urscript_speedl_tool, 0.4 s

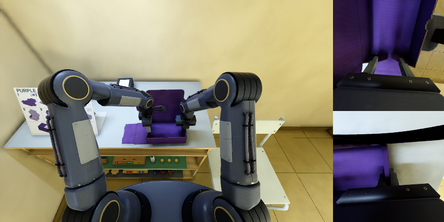R 110 711 438, 0 100 0, 100 0 3, 9. L -104 659 433, 1 100 1, 3 1 -100, 60. Base. Head 0 50. Camera 741, 0 77 64, 100 0 0

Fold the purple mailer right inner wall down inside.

speedl(in_tool([-0.004, 0.001, 0.036, 0.00, 0.01, 0.00]), a=5) # right
rq_move(255) # right
speedl(in_tool([0.000, 0.002, -0.001, 0.00, 0.00, 0.00]), a=5) # left
rq_move(113) # left
set_base([0.000, 0.000, 0.000])
set_head([0.00, 0.00])
